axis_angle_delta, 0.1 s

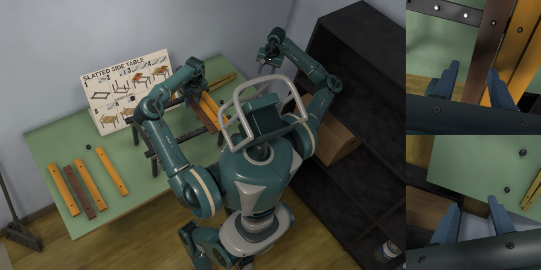R 422 -407 273, 1 0 -100, 82 58 0, 42. L 467 -42 240, -1 0 -100, -4 -100 0, 42. Base. Camera -361 558 1416, 45 -37 -81, -55 -83 7

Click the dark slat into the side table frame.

right position: 0.0 0.0 0.0
left position: -2.3 1.4 -0.2; rotation: -0.06 1.00 0.06 0.2
